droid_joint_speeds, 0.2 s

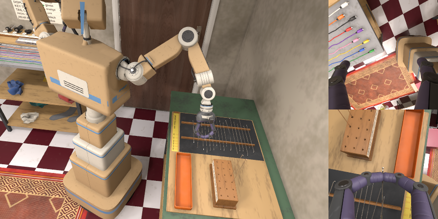R joints 133 29 101 115 16 16 -9, 36 -680 173, -38 -26 -89, -53 85 -3, 0, tips 0 -7 130, 0 5 130. L joints -21 132 18 104 -70 34 -145, 349 468 245, 0 0 -100, -1 -100 0, 126, tips 0 75 146, 0 -74 147. Torso joints 541. Base. Camera -744 -770 1030, 68 28 -68, 46 -88 9

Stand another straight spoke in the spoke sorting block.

[-0.34, -0.28, -0.19, -0.06, -0.24, -0.01, -0.12, 1.00, 0.000, 0.000, 0.000, 0.000, 0.000, 0.000, 0.00, 0.00, 0.00, 0.00, 0.00, 0.00, 0.00, 0.00, 0.000, 0.000, 0.000, 0.000, 0.000, 0.000, 0.000, 0.000, 0.000, 0.00]
